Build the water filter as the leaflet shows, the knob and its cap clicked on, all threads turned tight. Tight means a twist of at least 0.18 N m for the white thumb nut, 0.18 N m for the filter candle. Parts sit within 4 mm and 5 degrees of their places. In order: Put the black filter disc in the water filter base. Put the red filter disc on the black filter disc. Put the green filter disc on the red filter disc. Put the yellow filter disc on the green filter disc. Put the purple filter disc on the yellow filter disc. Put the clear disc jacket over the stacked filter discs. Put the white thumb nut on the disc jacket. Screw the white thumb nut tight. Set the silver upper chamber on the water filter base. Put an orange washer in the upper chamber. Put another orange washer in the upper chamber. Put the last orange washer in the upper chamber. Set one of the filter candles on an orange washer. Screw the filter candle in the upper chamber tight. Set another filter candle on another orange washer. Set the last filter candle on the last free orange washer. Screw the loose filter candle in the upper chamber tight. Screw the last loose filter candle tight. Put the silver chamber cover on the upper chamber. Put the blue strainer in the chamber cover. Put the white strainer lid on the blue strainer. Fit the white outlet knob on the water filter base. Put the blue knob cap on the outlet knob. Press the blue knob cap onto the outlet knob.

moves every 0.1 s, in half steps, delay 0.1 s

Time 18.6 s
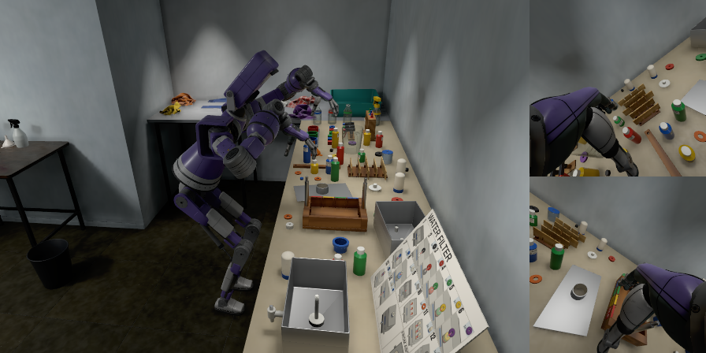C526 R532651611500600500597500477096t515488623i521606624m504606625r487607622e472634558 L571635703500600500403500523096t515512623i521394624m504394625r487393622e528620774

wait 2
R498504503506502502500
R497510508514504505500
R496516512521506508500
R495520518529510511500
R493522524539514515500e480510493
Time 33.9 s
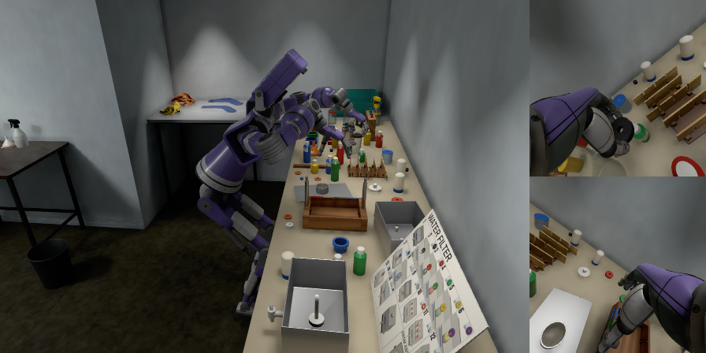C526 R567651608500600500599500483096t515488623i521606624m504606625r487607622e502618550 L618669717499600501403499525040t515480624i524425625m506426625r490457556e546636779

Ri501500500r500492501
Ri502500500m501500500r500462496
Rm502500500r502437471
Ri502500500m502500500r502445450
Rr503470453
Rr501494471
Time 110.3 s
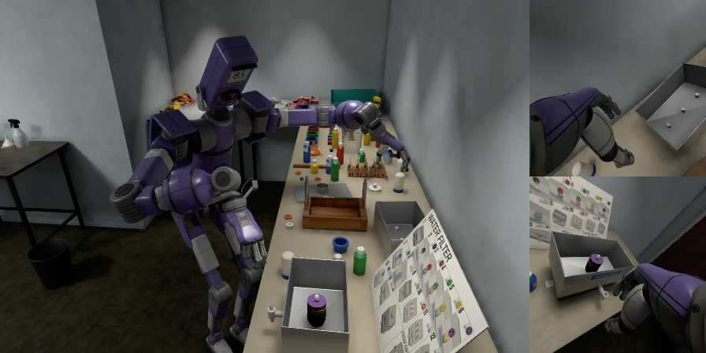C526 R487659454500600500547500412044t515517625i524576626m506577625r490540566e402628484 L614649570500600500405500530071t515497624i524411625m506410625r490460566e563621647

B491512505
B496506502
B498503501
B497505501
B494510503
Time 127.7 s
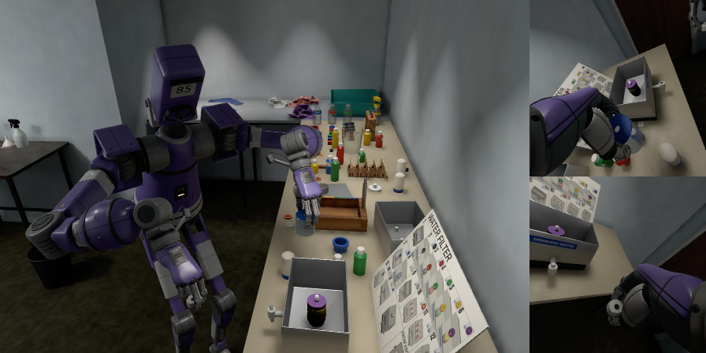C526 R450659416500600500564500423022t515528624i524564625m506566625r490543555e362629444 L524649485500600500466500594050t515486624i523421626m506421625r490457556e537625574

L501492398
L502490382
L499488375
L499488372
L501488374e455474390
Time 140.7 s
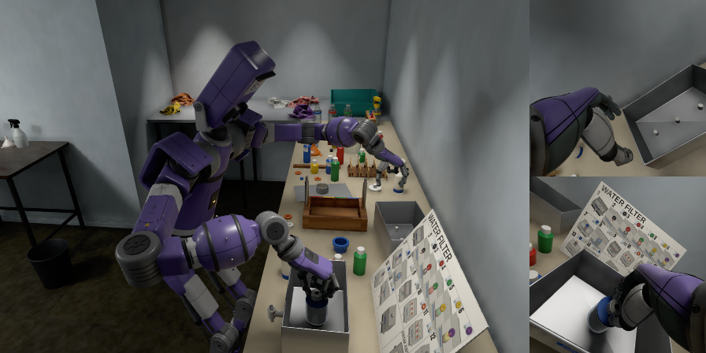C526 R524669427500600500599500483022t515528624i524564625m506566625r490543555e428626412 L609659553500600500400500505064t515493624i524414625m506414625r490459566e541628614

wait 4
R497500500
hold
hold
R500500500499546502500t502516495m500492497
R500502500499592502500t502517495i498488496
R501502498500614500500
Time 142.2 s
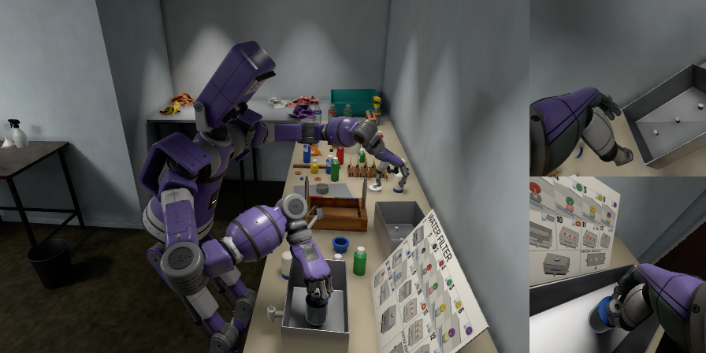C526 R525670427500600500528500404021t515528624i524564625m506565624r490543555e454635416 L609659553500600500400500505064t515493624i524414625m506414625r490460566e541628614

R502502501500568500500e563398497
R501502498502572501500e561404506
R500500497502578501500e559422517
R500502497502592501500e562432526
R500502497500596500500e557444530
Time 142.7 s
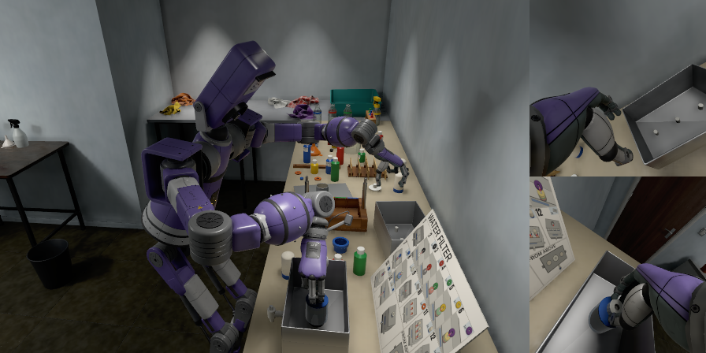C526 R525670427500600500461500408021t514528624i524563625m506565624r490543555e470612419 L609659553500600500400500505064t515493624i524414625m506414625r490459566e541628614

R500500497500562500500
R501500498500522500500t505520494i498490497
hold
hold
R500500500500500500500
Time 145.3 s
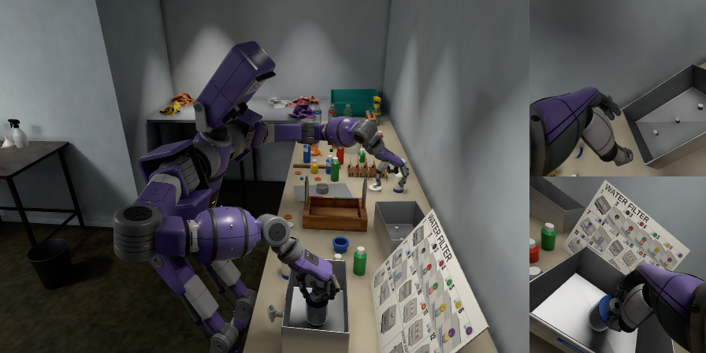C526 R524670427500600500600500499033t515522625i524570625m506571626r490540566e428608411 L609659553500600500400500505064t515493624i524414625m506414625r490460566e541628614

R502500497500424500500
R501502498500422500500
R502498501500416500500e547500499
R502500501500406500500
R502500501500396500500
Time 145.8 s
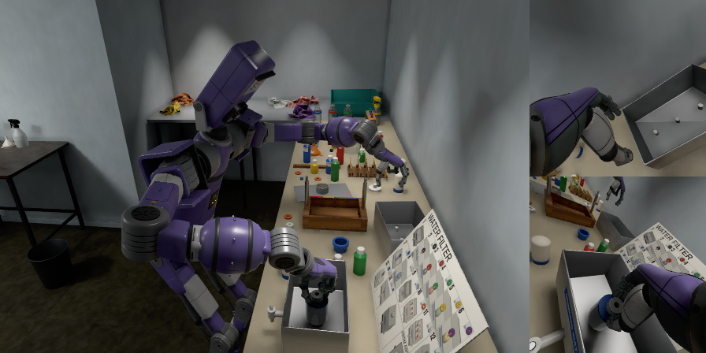C526 R524670427500600500575500566033t515522625i524570625m506571626r490540566e438608411 L609659552500600500400500505064t515493624i524414625m506414625r490460566e541628614

R502500501500392500500e598504513
R502500501500390500500
R502500501500388500500
R499502502499390502500e600502535
R500500500497394500500
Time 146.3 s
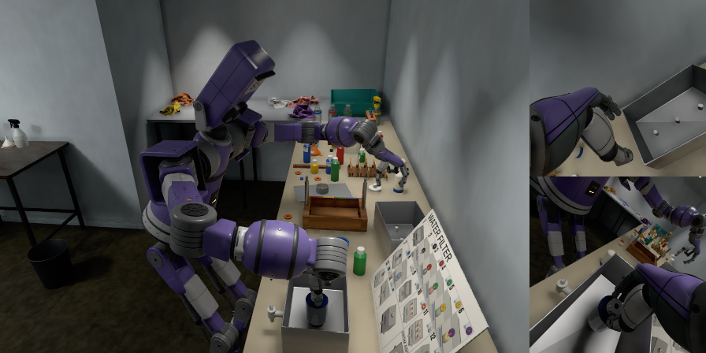C526 R525670427501600501484499599033t515522625i524570625m506571626r490540566e464610417 L609659553500600500400500505064t515493624i524414625m506414625r490460566e541628614

R500500500497420500500
R500500500498464503500
hold
hold
R500500500498500499500
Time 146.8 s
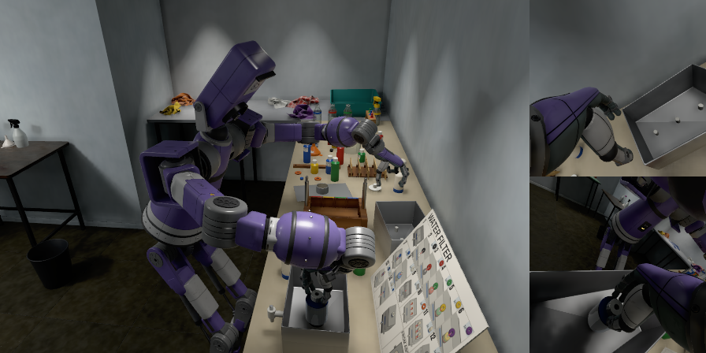C526 R524670427499600501443499582033t515522625i524570625m506571626r490540566e473610421 L609659552500600500400500505064t515493624i524414625m506414625r490460566e541628614

hold
Rt500505500i500497501m500495500
R500500500500502500500t500506500i500496501m500494500
R500500500500506500500t500506500i500495500m500494500
R500500500500514500500t500502499
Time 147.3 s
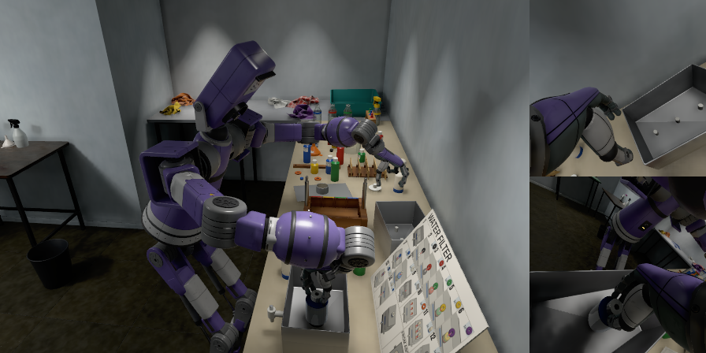C526 R525670427500600500443500582026t515526625i524568626m506567626r490540566e472610420 L609659553500600500400500505064t515493624i524414625m506414625r490460566e541628614

R498500499500532500500t501509497i499495498m500496498r500500499e481492489
R498502499500566500500t502517495i498493498m499492496r500500497
R500500497500594500500t503521494i498491498m499490496
R498500499501606498500i499491498m499490496r500500497e400498465
R500500500501608498500r500500497
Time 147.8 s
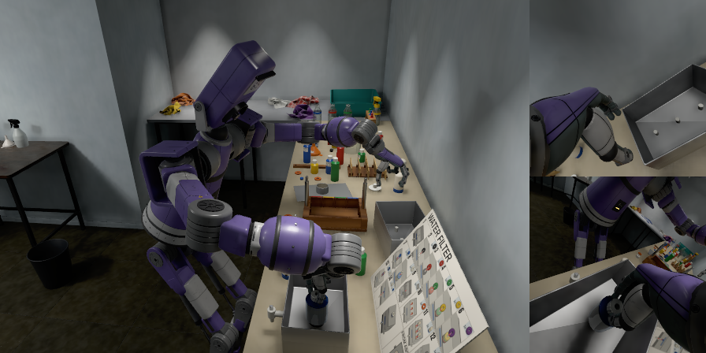C526 R524670427499600500495500600022t515529624i524566625m506567625r490540563e457609414 L609659553500600500400500505064t515493624i524414625m506414625r490460566e541628614

R500500500501610498500m500489496
R500500497501608498500i498491497r500500497e400492486
R500500497501600498500
R500500497500594500500r500501497
R500500497498584499500
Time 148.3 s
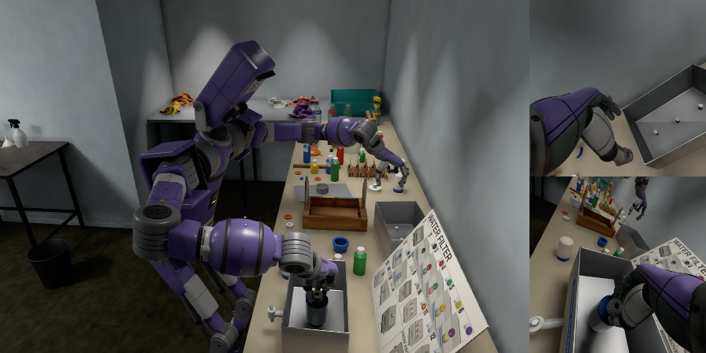C526 R524670427499600500580500560022t515529624i524566625m506567625r490540559e434608411 L609659553500600500400500505064t515493624i524414625m506414625r490460566e540628614

R498500499498578499500
R498500499501576498500t501518494r500501498
R498500499500576500500
R498500499497578500500
R501500498498584499500
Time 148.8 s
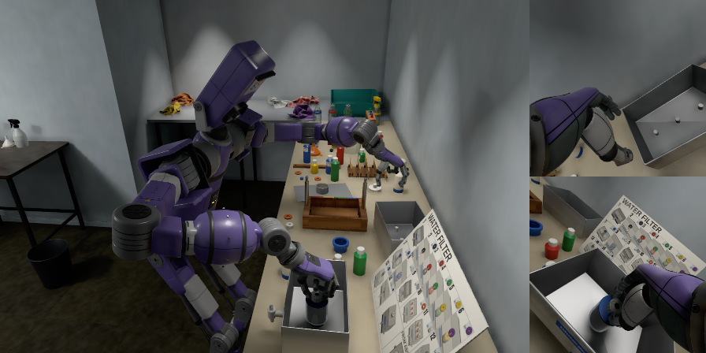C526 R524670427500600501600501492022t515529624i524566625m506567626r490542556e429607411 L609659553500600500400500505064t515493624i524414625m506414625r490460566e541628614

R500500497500594500500
R500500497500602500500
R501500498500606500500
R500500497500608500500
R500500497499612502500e612490522
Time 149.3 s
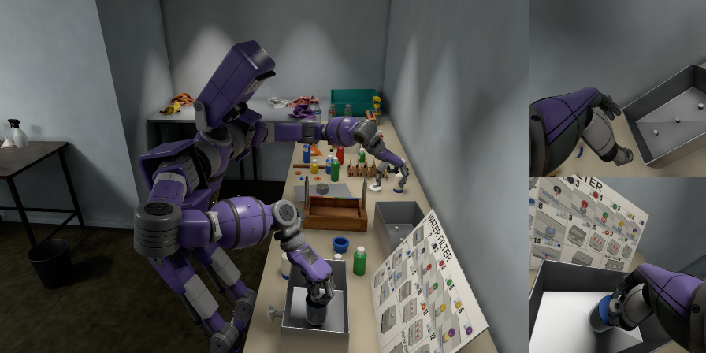C526 R524670427501600501556500417022t515529624i524565625m506566625r490542556e447606412 L609659553500600500400500505064t515493624i524414625m506414625r490460566e541628614

R500500497499610502500
R498498499499606502500t501517495i499493498m500491496r500501499e589500530
R498500499499608502500t501519495i499492498m499490496e586484538
R498502499499608502500e578468542
R498500499500598500500t501519494e561466538
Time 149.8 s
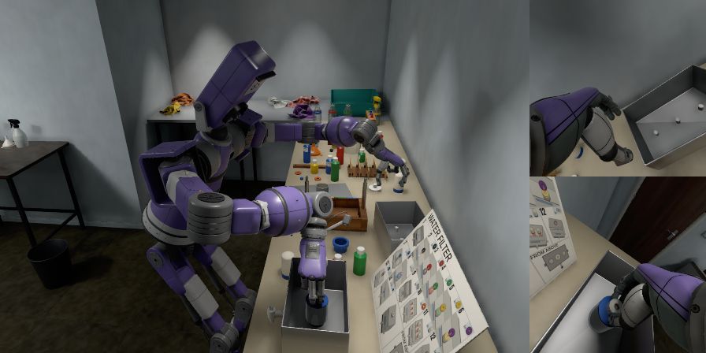C526 R525670427500600500460500408022t515528624i524564625m506566625r490543555e472602421 L609659552500600500400500505064t515493624i524414625m506414625r490460566e541628614

R498498499500560500500m500491496
R497498500500520500500
hold
hold
R500500500500500500500
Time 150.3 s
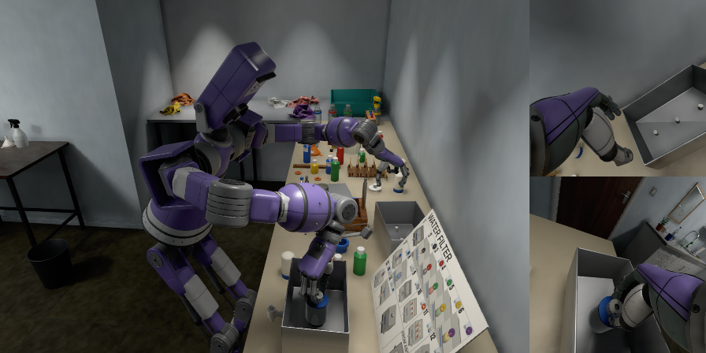C526 R525670427500600500429500430022t514528624i524564625m506565625r490543555e476600424 L609659552500600500400500505064t515493624i524414625m506414625r490460566e541628614

hold
hold
hold
R497500500500498500500t503515496i499494498m500492497
R497500500500496500500t501506499i499498499m500497499
R497500500500492500500t500499500i500501500m500501500
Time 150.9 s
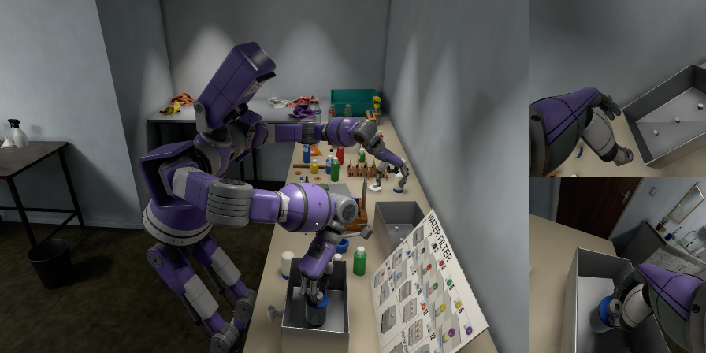C526 R525670427500600499429500429022t514528624i524565625m506566625r490543555e476600424 L609659553500600500400500505064t515493624i524414625m506414625r490460566e541628614

R498500499500482500500t499499500i500501500
R498500499500444500500t499499500i500502500m500502500
R498500499500406500500t499499500i500502500m500503500e451484476
R497500500500390500500t499498499i500503500m500504500
R499498502500384500500t499498499m500502500e420490468
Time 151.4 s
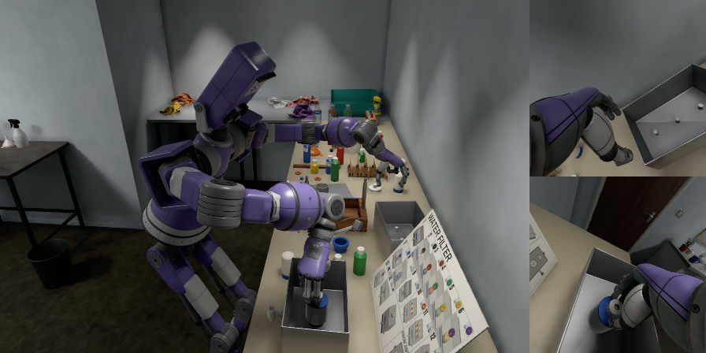C526 R524670427500600500472500404028t514524624i524567625m506569625r490543555e466598419 L609659553500600500400500505064t515493624i524414625m506414625r490460566e541628614

R499500502500382500500
R499500502500386500500t501499500i500502500r500498504
R498500499500384500500r500499505
R500498497501386498500i499501500m500501500r500500507
R500498497501396498500r500499506
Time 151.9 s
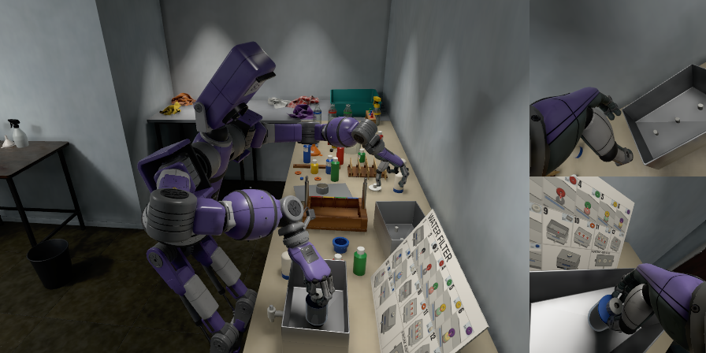C526 R524670427499600500572500430032t514523624i524570625m506570625r490542559e438602411 L609659553500600500400500506064t515493624i524414625m506414625r490460566e541628614

R500500497501408498500r500499505
R501500498501414498500r500498504
R501500498501422498500
R501500496501428498500
R501500496500428500500
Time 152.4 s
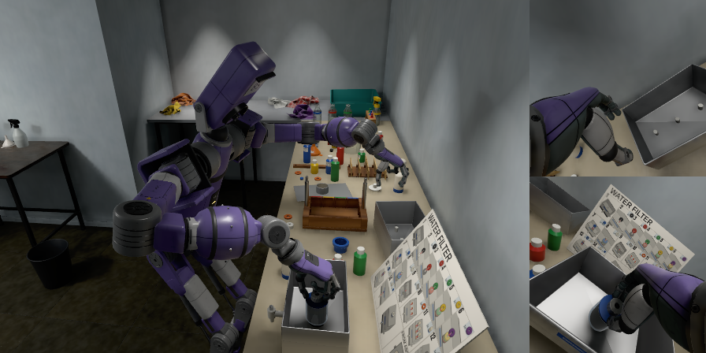C526 R524670427500600500600500504033t514523624i524570625m506571625r490540566e428606411 L609659553500600500400500505064t515493624i524414625m506414625r490460566e541628614

R502498497500424500500e519514497 Le500502500
R502500501500424500500
R500502500500420500500
R500500500500404500500
R502500501500388500500e592502508
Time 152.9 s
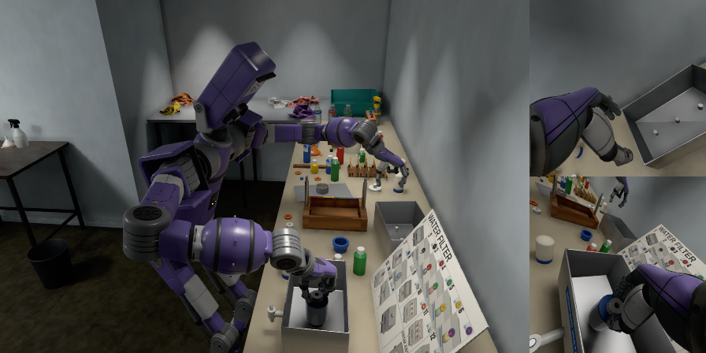C526 R524670426499600500572500569033t514523624i524570625m506571625r490540566e439609411 L609659553500600500400500505064t515493624i524414625m506414625r490460566e541628614

R502500501500382500500
R503500500500382500500
R502502501500386500500e611502534
R502500501497382500500
R500498500497384500500
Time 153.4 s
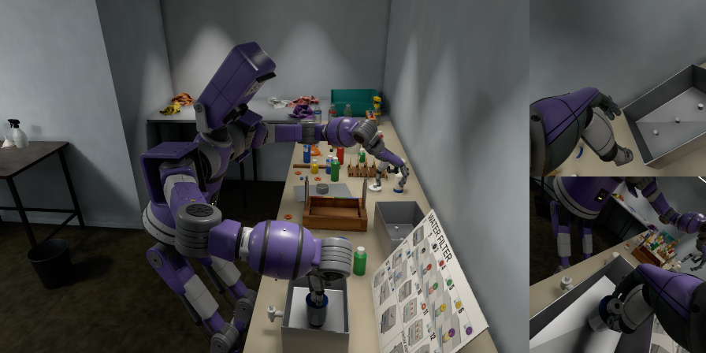C526 R525670427501600501474499597033t514523624i524570625m506571625r490540566e467610418 L609659552500600500400500505064t515493624i524414625m506414625r490460566e541628614

R500500500496392502500e570494539
R500500500496434502500
R500500497497476500500
R498502496
hold
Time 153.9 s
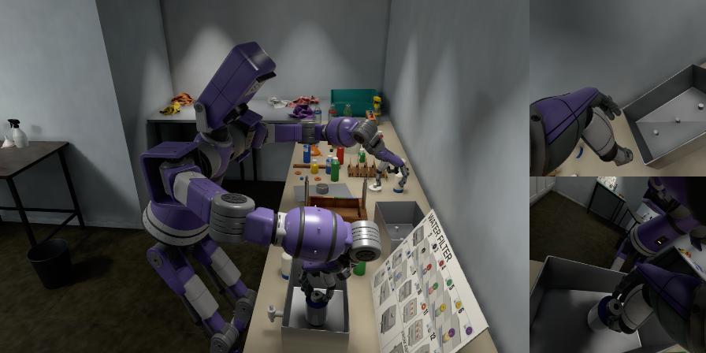C526 R525670427500600501423499564033t514523624i524570625m506571625r490540566e476609423 L609659553500600500400500505064t515493624i524414625m506414625r490460566e541628614

Rt501502500i500498500m500497500
R500500500499502502500t501504500i500496500m500495500
R500500500499506502500
R500500500500514500500i500496500m500495500
R500500500500528500500t500503501i500496500m501500500
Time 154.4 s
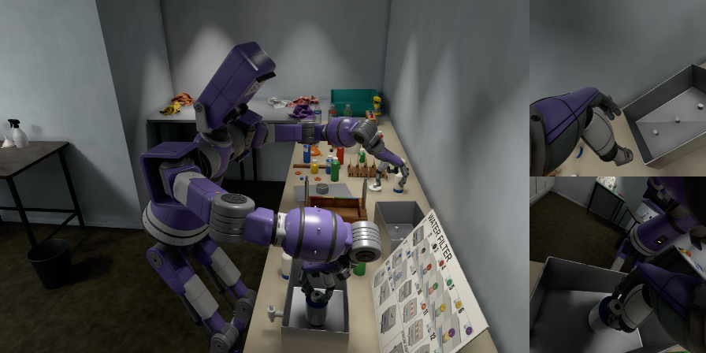C526 R524670427499600500425499567026t515526624i523567625m506567625r490540566e476610423 L609659553500600500400500505064t515493624i524414625m506414625r490460566e541628614

R500500500500562500500i500496500
R500500497500594500500t500503500i500499500m500497499e435498467
R500500497501604498500t502510497i499496499m499493498r500500497
R500500500501608498500t502516494i499493497m499489496
R500500500501610498500t503517494i498491497m499489496e398494468
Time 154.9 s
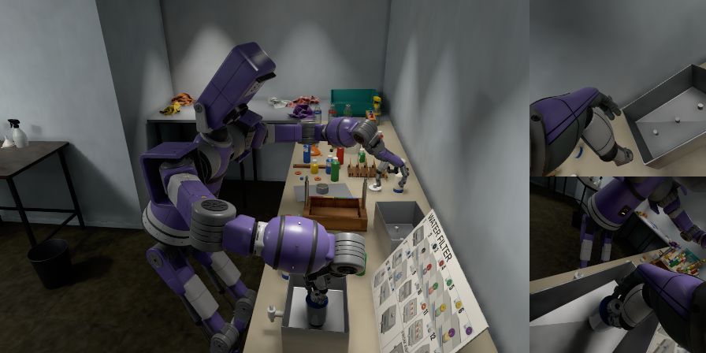C526 R524670427499600500487500599023t515528624i524565625m506567625r490540565e459610414 L609659553500600500400500505064t515493624i524414625m506414625r490460566e541628614

R500500497501610498500t502516495r500500497
R500498497500610500500t502517495i498490497m500488496
R500498497498606499500t501517495r500500497
R500500497500598497500r500501497e425490496
R500500497500586497500
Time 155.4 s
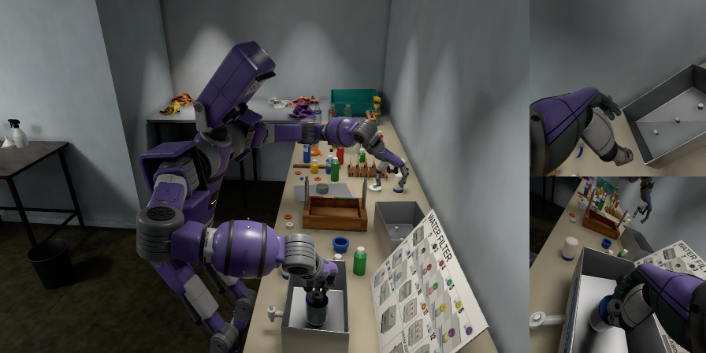C526 R524670427499600500577501564022t516529624i524565625m507566625r490540561e434608411 L609659553500600500400500505064t515493624i524414625m506414625r490460566e541628614

R500498497500582500500m499489496r500501497
R498500499500576500500
R498500499498574499500e482506502
R500500497498576499500t500517495r500501498
R500498497497584500500
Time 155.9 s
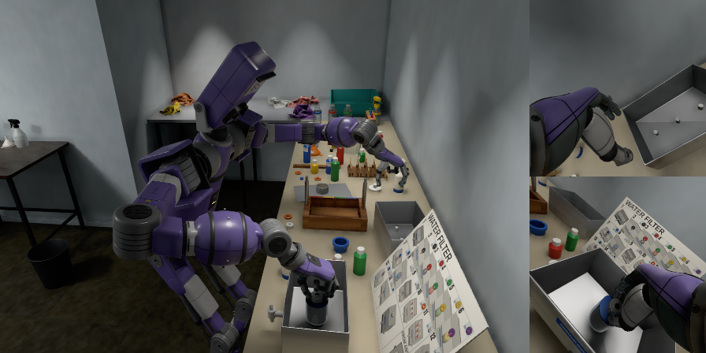C526 R524671427500600501600500497021t516529624i524565625m506566625r490541557e428608411 L609659553500600500400500505064t515493624i524414625m506414625r490460566e541629614

R500498497497590500500
R500500497500598500500
R500500497500606500500
R500498497499610502500e604484512
R500500497499610502500
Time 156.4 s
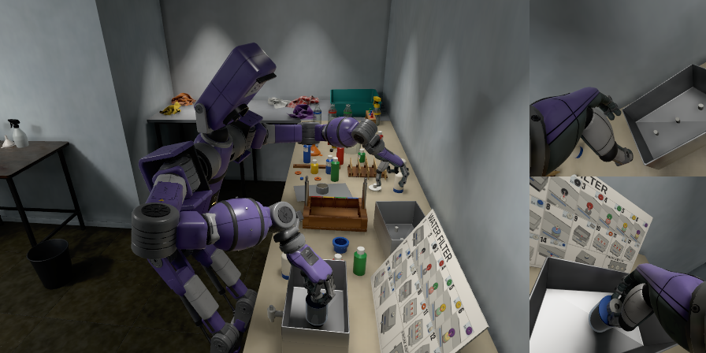C526 R525671427500600501561500421022t516528624i524565625m506565625r490542556e446606412 L609659553500600500400500505064t515493624i524414625m506414625r490460566e541629614

R498498499497610500500
R497498498499610502500e598502532
R498500499500610500500e584488534
R497500500500610500500e579470541
R497500500499610502500e568460543
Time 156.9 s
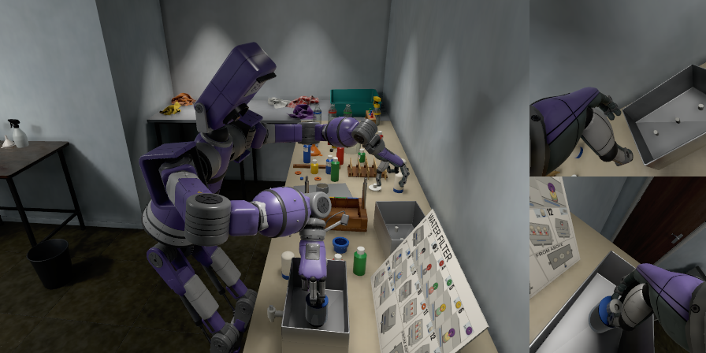C526 R525671427501600500465500406022t516528624i524564625m506565625r490542556e470603420 L609659552500600500400500505064t515493624i524414625m506414625r490460566e541628614

R498498499499602502500e554470538
R498498499500564500500
R497498500500524500500t500519494i499492498m500491497r500501500
hold
hold
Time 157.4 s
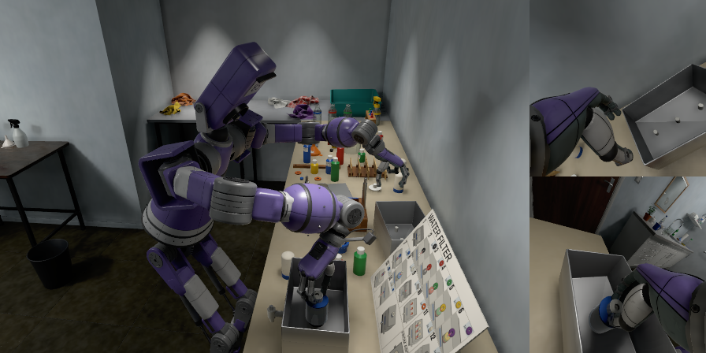C526 R525671427500600499418499443022t515527624i524564625m506565625r490543556e478600425 L609659552500600500400500505064t515493624i524414625m506414625r490460566e541628614

R500500500500500500500
hold
hold
hold
R497500500500498500500t500516495i499493498m500492497
R497498500500496500500t500507498i499497499m500497499
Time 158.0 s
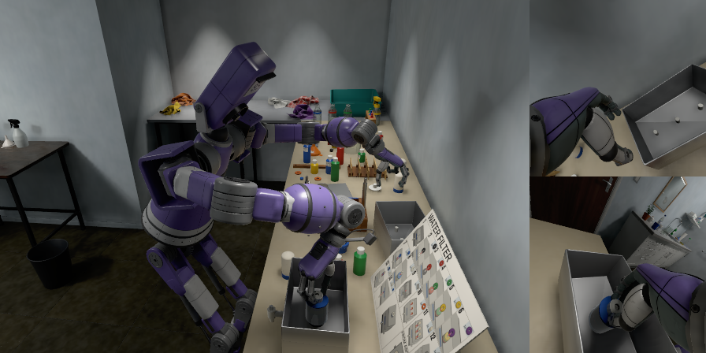C526 R525671427500600499418499443022t515528624i524564625m506565625r490543556e478600425 L609659553500600500400500505064t515493624i524414625m506414625r490460566e541628614

R497498500500492500500t500499500i500501500m500501500
R498500499500482500500
R500500500500444500500t499499500i500502500m500502500
R499500502500404500500t499499500i500503500m500503500e458480480
R497500500500388500500t499497500i500504500m500504500
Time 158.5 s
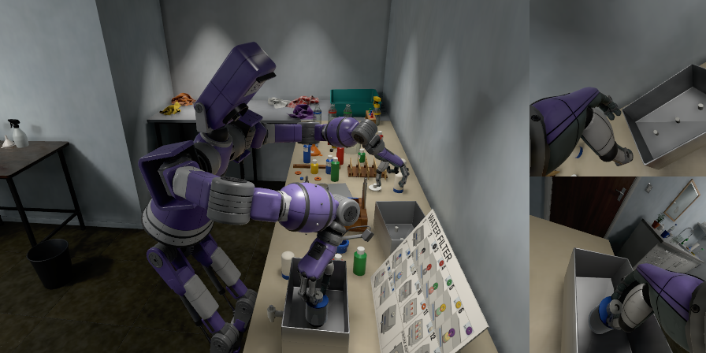C526 R525671427500600499439499421026t516525624i524566625m506567626r490543556e473598423 L609659553500600500400500505064t515493624i524414625m506414625r490460566e541628614

R499498502500382500500t499497500e424482466
R499500502500382500500t500498500
R499500502500382500500t499500500i500501500m500502500r500499503e391520458
R500500500501382498500t500501500i500501500m500501500r500497506
R500500497500384500500i500501500r500498507e377546470
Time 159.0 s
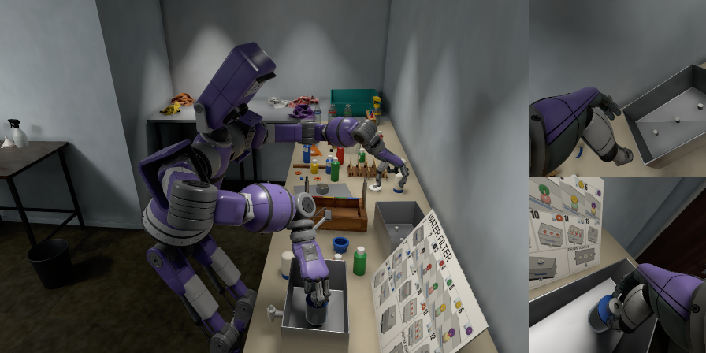C526 R524671427500600500542500409033t515522624i524569625m506571626r490542557e448599413 L609659553500600500400500505064t515493624i524414625m506414625r490460566e541628614

R498500496500390500500r500498506
R498500496501398498500i500501500r500500505
R500498497501408498500
R501500496501420498500e471506499
R502500497502428501500
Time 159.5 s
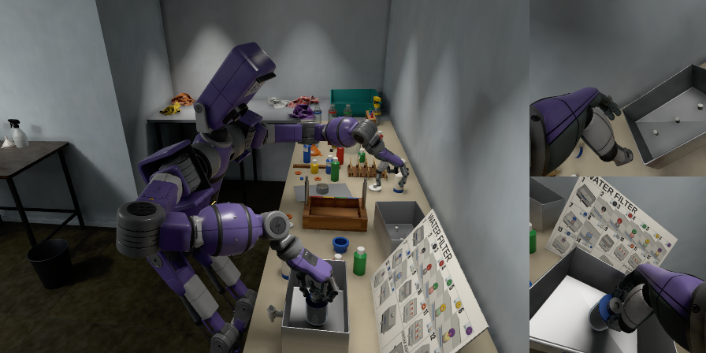C526 R524670427500600499598500482033t515523624i524571625m506571626r490540566e429606411 L609659553500600500400500505064t515493624i524414625m506414625r490460566e541628614

R502500497500428500500
R500502497500428500500e512516501
R500500497500426500500
R500500500500422500500
R503498500501410498500
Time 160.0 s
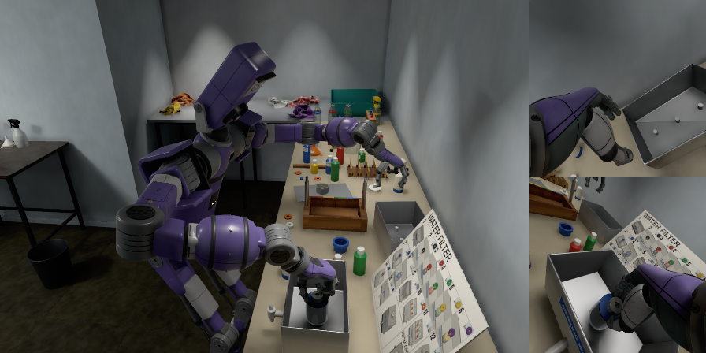C526 R524671426500600500588500548033t515523624i524571625m506571626r490541566e433608411 L609659552500600500400500505064t515493624i524414625m506414625r490460566e541628614

R502500501500400500500
R502500501500390500500e598502510
R502500501500386500500
R502500501500382500500
R502502501499380502500e610506538
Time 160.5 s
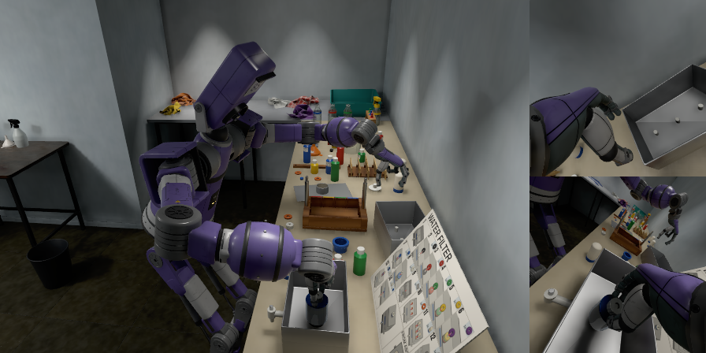C526 R524670427500600501511499599033t515523624i524571625m506571626r490541566e458611414 L609659553500600500400500505064t515493624i524414625m506414625r490460566e541628614

R502500501497380500500
R500500500497386500500e583492541
R498500499496426502500
R500498497496470502500
hold
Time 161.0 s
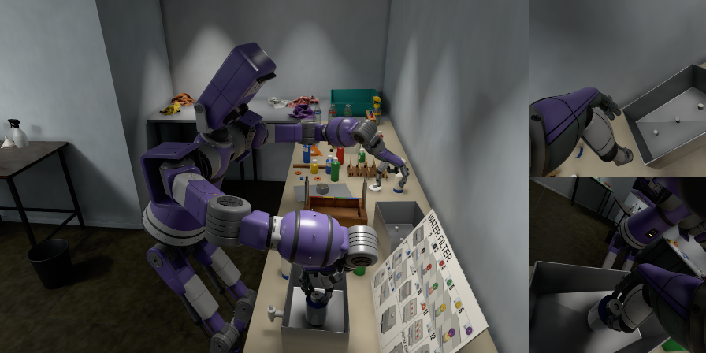C526 R525670427500600501430499571033t515523624i524571625m506571626r490541566e475610422 L609659553500600500400500505064t515493624i524414625m506414625r490460566e541629614

hold
R500500500
hold
hold
R502500501
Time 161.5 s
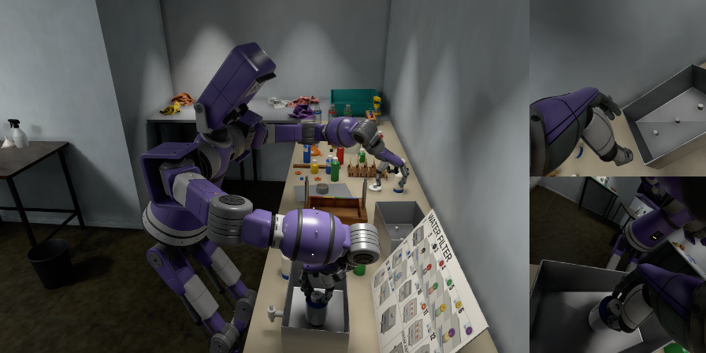C526 R524670427500600500429500571033t515523624i524571625m506571626r490541566e475610422 L609659553500600500400500505064t515493624i524414625m506414625r490460566e541629614

hold
hold
hold
R500500500500502500500t500505500i500496500m500494499
R500500500500506500500
R500500500500512500500i500496500m500494500
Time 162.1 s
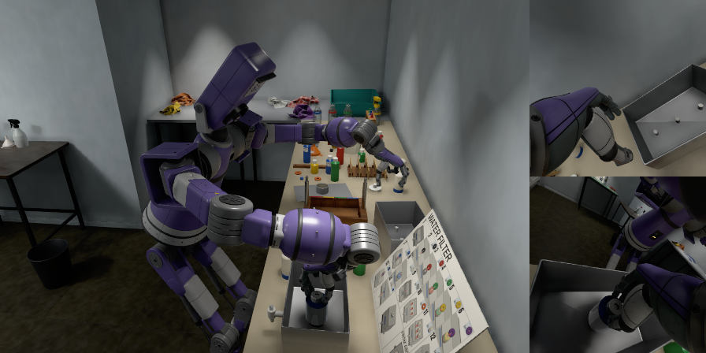C526 R525670427500600500430500572027t515526624i524568625m506567625r490541566e475610422 L609659553500600500400500505064t515493624i524414625m506414625r490460566e541629614

R498500499500526500500t500501500i500496500m500501500
R498502499501560498500t500499500i500496500m500501500
R498502499501596498500t500501500i499500500m500499500e432498465
R498500499500610500500t501508498i499498499m500495499r500500499
R501498498500614500500t502516496i498494498m500491497r500500497
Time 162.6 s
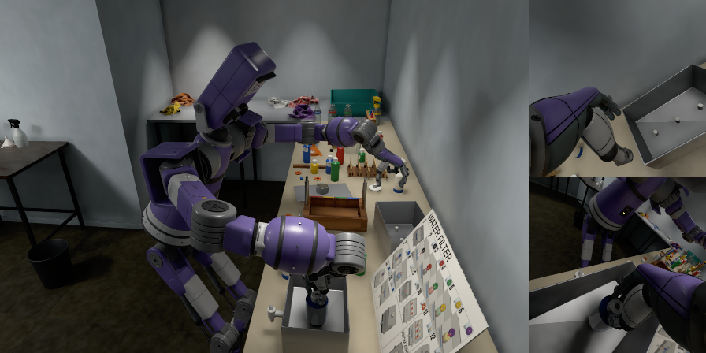C526 R524670427500600499486500599025t515527624i524566625m506567626r490541566e462610416 L609659552500600500400500505064t515493624i524414625m506414625r490460566e541628614

R500500500501618498500t502520494i499491498m499488496
R500500500502616497500i499491498r500500497e391492478
R500500500501606498500r500500497
R500500500501598498500i498491497m500490496
R500500500501590498500r500500497
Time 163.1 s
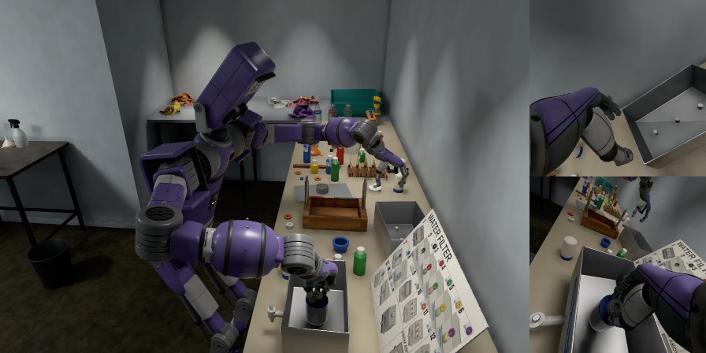C526 R524671427499600500577501564021t515529624i524565625m506566625r490541561e436609411 L609659553500600500400500505064t515493624i524414625m506414625r490460566e541628614

R500498500501582498500r500501497
R500500500500576500500
R500500500500574500500r500501497
R500500500500574500500
R500500500501578498500
